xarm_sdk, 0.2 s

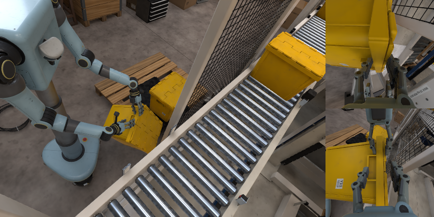R 485 -38 951, 53 71 -47, 84 -34 43, 58. L 539 50 924, 25 -46 -85, 82 -37 44, 38. Camera 489 -727 2077, 16 58 -80, 98 -1 19
right.set_servo_cartesian([484.6, -38.5, 950.6, 137.6, -50.7, 103.0])
right.set_gripper_position(472)
left.set_servo_cartesian([539.3, 49.6, 924.5, 152.9, 16.3, 57.5])
left.set_gripper_position(308)

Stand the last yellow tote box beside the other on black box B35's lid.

right.set_servo_cartesian([484.0, -39.1, 950.9, 137.4, -50.8, 103.3])
left.set_servo_cartesian([538.7, 50.3, 929.1, 152.7, 16.2, 57.5])
left.set_gripper_position(0)
